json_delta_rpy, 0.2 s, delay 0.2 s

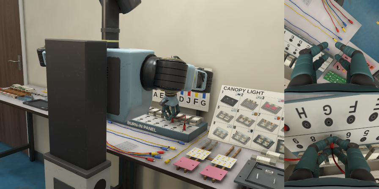R 577 26 81, 23 4 -97, 9 99 7, 0, tips 19 -2 131, 19 8 132, -19 9 132, -19 -7 131. L 385 347 236, -17 -11 -98, -57 82 0, 16, tips 19 16 131, 19 -16 131, -19 -16 131, -19 16 131. Base. Camera -637 -619 504, 80 56 -22, 58 -82 3

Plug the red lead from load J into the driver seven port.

{"right": {"grip": 0.10, "thumb": {"thumb_x": 0.0, "thumb_y": -21.1, "thumb_z": 6.8}, "index": {"index_x": 0.0, "index_y": 26.2, "index_z": 11.6}, "middle": {"middle_x": 0.0, "middle_y": 25.4, "middle_z": 10.9}, "ring": {"ring_x": 0.0, "ring_y": -25.3, "ring_z": 10.9}}}
